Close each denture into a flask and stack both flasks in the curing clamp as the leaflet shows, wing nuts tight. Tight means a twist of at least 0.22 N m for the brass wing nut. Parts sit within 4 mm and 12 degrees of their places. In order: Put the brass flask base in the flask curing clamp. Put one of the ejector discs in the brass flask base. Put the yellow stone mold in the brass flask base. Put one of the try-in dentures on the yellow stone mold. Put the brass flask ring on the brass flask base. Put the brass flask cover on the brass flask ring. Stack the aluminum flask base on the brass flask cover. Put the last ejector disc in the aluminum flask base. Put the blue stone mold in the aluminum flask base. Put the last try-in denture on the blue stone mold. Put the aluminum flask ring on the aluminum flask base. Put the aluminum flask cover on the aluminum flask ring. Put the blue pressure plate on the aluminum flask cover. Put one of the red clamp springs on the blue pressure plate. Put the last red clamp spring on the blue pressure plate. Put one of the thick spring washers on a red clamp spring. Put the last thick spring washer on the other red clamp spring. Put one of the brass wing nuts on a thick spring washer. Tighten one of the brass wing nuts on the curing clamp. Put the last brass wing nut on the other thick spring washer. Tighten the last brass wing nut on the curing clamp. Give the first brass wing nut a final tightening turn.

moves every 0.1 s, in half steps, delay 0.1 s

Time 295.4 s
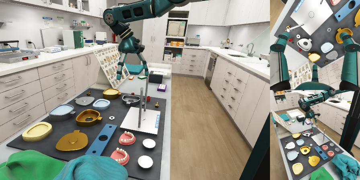C523 R493548416500600500400500495148t500416653i573542653m427542653e532470390

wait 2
R495502504498496501500
R492504509495490507500
R487508515493484511500
R482508522491478515500
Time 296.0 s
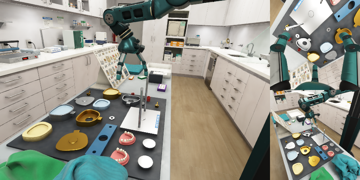C523 R492549417498600498400498491148t500416653i573542653m427542653e533472391

R480510526491470517500e512540516
R480506533491464517500e520542515
R486506537492458519500e521550517
R492504542495452519500e526554517
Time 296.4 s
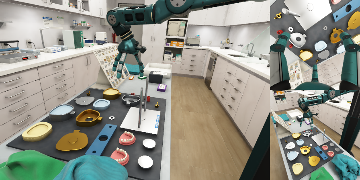C523 R488550422488599490405486472148t500416653i573542653m427542653e536478394

R501502547496448518500e532556515
R513502549500444516500e537560514
R525498551505442513500
R536496553510442510500
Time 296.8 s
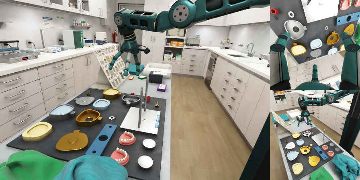C523 R487551431481596481424473440148t500416653i573542653m427542653e542489398

R546496553514444505500
R554492552516446500500
R559490553518450496500
R561488549519454492500
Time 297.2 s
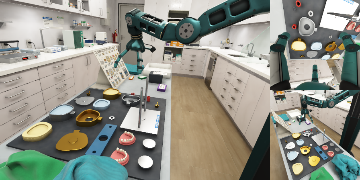C523 R497549443485597482456477413148t500416653i573542653m427542653e550502400

R560488544520460490500
R557488537520466490500
R549488530515472490500
R541490524514478492500
